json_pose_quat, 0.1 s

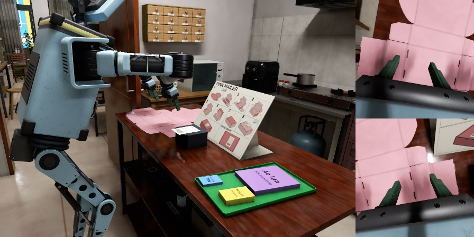R 526 -109 124, 38 3 -92, -9 -99 -6, 70. L 544 140 121, 37 -9 -92, -13 -99 4, 70. Base. Camera -236 -1183 481, 56 77 -31, 81 -58 2
{"right": {"position": [0.526, -0.109, 0.124], "rotation": [0.024, -0.979, 0.048, -0.194], "gripper": 0.070}, "left": {"position": [0.544, 0.140, 0.121], "rotation": [0.034, 0.979, -0.060, 0.192], "gripper": 0.070}, "base": [0.000, 0.000, 0.000]}

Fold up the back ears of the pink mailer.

{"right": {"position": [0.525, -0.110, 0.124], "rotation": [0.024, -0.979, 0.048, -0.195]}, "left": {"position": [0.543, 0.139, 0.123], "rotation": [0.034, 0.979, -0.060, 0.193]}}
